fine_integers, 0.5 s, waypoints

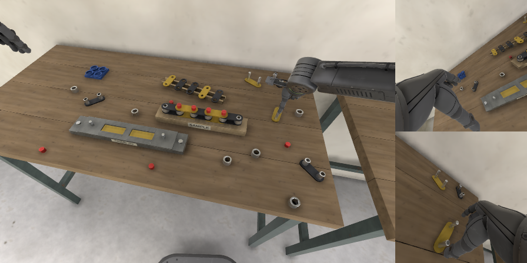R 622 -282 65, 0 0 -100, 91 -42 0, 50, tips 13 -3 105, 13 82 105, 5 37 63, -8 34 56, -18 33 50. L 476 401 302, 0 0 -100, -100 0 0, 81, tips 13 10 103, 18 -89 104, 3 -90 105, -11 -90 102, -24 -88 86. Base. Head 1 52. Camera 128 3 524, 61 2 -79, 3 -100 0
62162,-28200,6451,-26465,-16920,-41,5013,1293,-322,10463,1286,8249,10509,526,3654,6262,-831,3380,5568,-1798,3287,5024,47572,40138,30227,22199,-22204,-14,8060,1264,1035,10330,1773,-8904,10425,335,-8954,10525,-1054,-9011,10210,-2367,-8788,8574,0,0,0,261,9088

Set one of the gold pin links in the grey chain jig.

62116,-28250,3633,-26459,-16923,-33,5006,1285,-340,10458,1292,8252,10508,502,3658,6306,-834,3389,5626,-1770,3212,5012,47573,40137,30274,22204,-22210,-5,8060,1264,1035,10330,1773,-8904,10425,335,-8954,10525,-1054,-9011,10210,-2367,-8788,8574,0,0,0,261,9088
